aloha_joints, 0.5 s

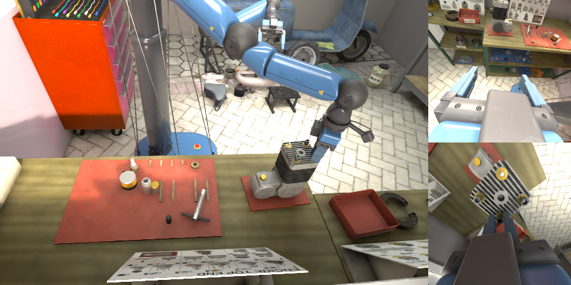R joints 10 59 33 0 -92 166, 719 -332 238, 0 0 -100, -6 100 0, 21. L joints 30 -6 126 63 -111 -68, 408 189 277, 33 -77 -54, -92 -39 0, 94. Torso joints 775. Base. Camera 612 -946 803, -24 65 -72, 90 43 8
[0.522, -0.106, 2.192, 1.100, -1.933, -1.181, 1.00, 0.181, 1.034, 0.575, 0.001, -1.608, 2.897, 0.22, 0.775, 0.000, 0.000, 0.000]

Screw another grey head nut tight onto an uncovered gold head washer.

[0.521, -0.106, 2.192, 1.100, -1.933, -1.180, 1.00, 0.180, 1.038, 0.567, 0.001, -1.605, 1.879, 0.22, 0.775, 0.000, 0.000, 0.000]
